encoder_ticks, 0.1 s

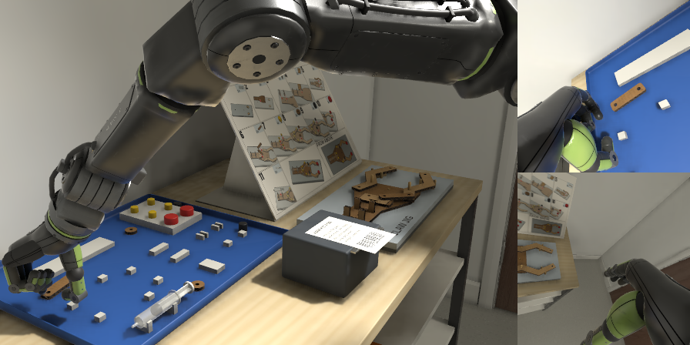R joints 115 47 -76 128 -93 99 -100, 380 -138 363, 0 0 -100, 100 0 0, 96, tips 15 -12 123, 21 106 124, 4 106 125, -13 107 122, -28 104 102. L joints 33 102 -81 78 74 -15 55, 272 742 24, 0 0 -100, -64 -77 0, 16, tips 17 -25 107, 17 -69 108, 7 -44 74, -10 -41 66, -21 -39 60. Torso joints 416. Base. Camera -465 675 450, 90 -28 -33, -29 -96 0
3360,2578,1187,3503,992,3180,911,96,15,-12,123,21,106,124,4,106,125,-13,107,122,-28,104,102,2418,3204,1125,2933,2885,1874,2679,16,17,-25,107,17,-69,108,7,-44,74,-10,-41,66,-21,-39,60,416,0,0,2048

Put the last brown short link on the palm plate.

3360,2578,1187,3503,992,3180,911,96,15,-12,123,21,106,124,4,106,125,-13,107,122,-28,104,102,2419,3203,1132,2931,2893,1867,2669,16,17,-25,107,17,-69,108,7,-44,73,-10,-41,66,-22,-39,59,416,0,0,2048
